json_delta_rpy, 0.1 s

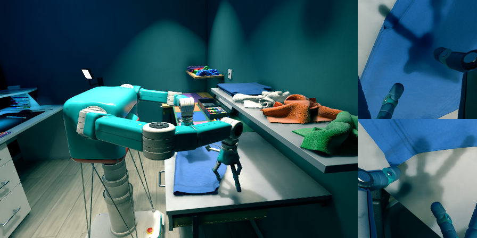R 568 -309 820, -1 0 -100, 99 17 -1, 55, tips 0 -34 123, 96 0 109, 0 34 123, -96 0 109. L 429 -43 845, 1 2 -100, 30 95 2, 55, tips 0 34 123, 96 0 109, 0 -34 123, -96 0 108. Base. Camera 369 -940 1298, 2 94 -33, 100 -3 -3

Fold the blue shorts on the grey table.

{"left": {"position": {"x": -1.3, "y": -0.5, "z": 0.2}, "rotation": {"roll": -0.1, "pitch": 0.0, "yaw": 0.4}}}
